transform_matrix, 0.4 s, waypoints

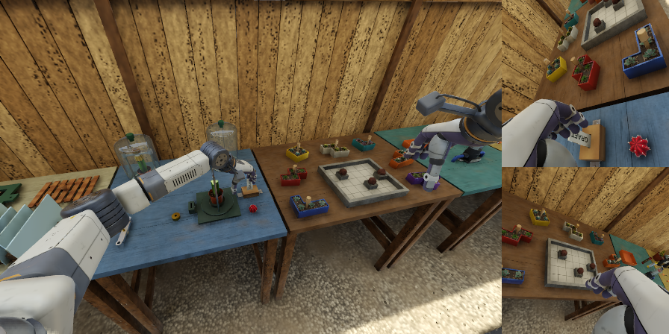R 582 -229 384, 0 0 -100, 100 0 0, 96, tips 15 -12 123, 21 106 124, 4 106 125, -13 107 122, -28 104 102. L 680 222 119, 4 4 -100, -85 52 -2, 78, tips 15 0 124, 21 -93 126, 4 -93 125, -13 -94 122, -28 -94 108. Base. Camera 133 25 665, 75 23 -61, 29 -96 0
right matrix: 0.000 1.000 0.000 0.582 1.000 0.000 -0.001 -0.229 -0.001 0.000 -1.000 0.384; gripper: 0.096; thumb: 0.015 -0.012 0.123; index: 0.021 0.106 0.124; middle: 0.004 0.106 0.125; ring: -0.013 0.107 0.122; little: -0.028 0.104 0.102
left matrix: -0.518 -0.855 0.040 0.680 -0.854 0.519 0.036 0.222 -0.052 -0.015 -0.999 0.119; gripper: 0.078; thumb: 0.015 0.000 0.124; index: 0.021 -0.093 0.126; middle: 0.004 -0.093 0.125; ring: -0.013 -0.094 0.122; little: -0.028 -0.094 0.108
base: 0.000 0.000 0.000

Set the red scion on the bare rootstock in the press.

right matrix: 0.000 1.000 0.000 0.582 1.000 0.000 0.000 -0.229 0.000 0.000 -1.000 0.384
left matrix: -0.323 -0.946 0.004 0.665 -0.946 0.323 0.000 0.177 -0.001 -0.004 -1.000 0.059; little: -0.028 -0.095 0.107
